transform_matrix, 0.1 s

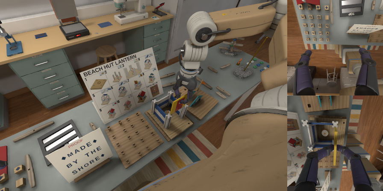R 286 -423 206, -3 1 -100, -100 7 3, 0, tips 0 -9 145, 0 8 146. L 345 222 344, 0 0 -100, 0 -100 0, 126, tips 0 75 146, 0 -74 147. Base. Head -38 48. Camera 78 -49 676, 52 -41 -75, -62 -79 0
right matrix: -0.072 -0.997 -0.030 0.286 -0.997 0.071 0.005 -0.423 -0.003 0.031 -1.000 0.206; gripper: 0.000; thumb: 0.000 -0.009 0.145; index: 0.000 0.008 0.146
left matrix: 1.000 0.000 0.003 0.345 0.000 -1.000 0.002 0.222 0.003 -0.002 -1.000 0.344; gripper: 0.126; thumb: 0.000 0.075 0.146; index: 0.000 -0.074 0.147
base: 0.000 0.000 0.000
head: -0.665 0.840

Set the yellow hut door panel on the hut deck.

right matrix: -0.071 -0.997 -0.020 0.286 -0.997 0.071 0.008 -0.423 -0.006 0.021 -1.000 0.203; thumb: 0.000 0.006 0.137; index: 0.000 -0.016 0.133
left matrix: 1.000 0.000 0.003 0.345 0.000 -1.000 0.002 0.222 0.003 -0.002 -1.000 0.345
